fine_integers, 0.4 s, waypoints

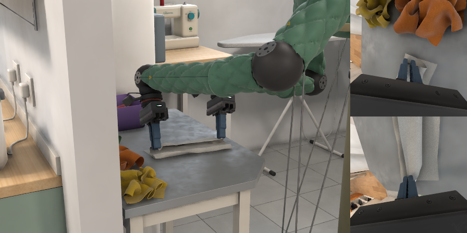R 483 40 36, 17 52 -84, 18 -85 -49, 2. L 700 68 36, 4 50 -87, 18 -85 -49, 8. Base. Camera 1019 1442 560, -25 -92 -30, -96 27 -2
48294,4019,3614,-25864,-1700,-2873,181,69992,6798,3560,-26115,-2277,-1115,821,0,0,0

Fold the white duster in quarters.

47823,6480,7896,-27598,-2207,-3336,0,69621,9275,7898,-27901,-2626,-1489,672,7,-4,0
